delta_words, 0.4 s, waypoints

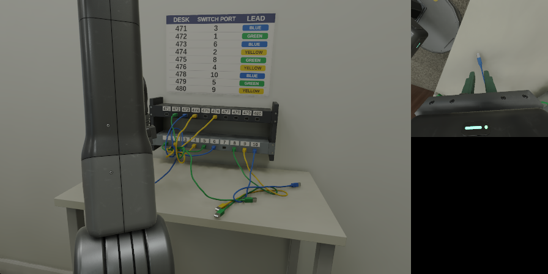R -174 251 715, 12 99 5, -41 0 91, 20. Base. Camera 1144, 1 22 98, 100 -3 0

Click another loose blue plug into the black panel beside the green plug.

R left 5 down 19 near 2 tipaway 1 ccw 4 B500500500
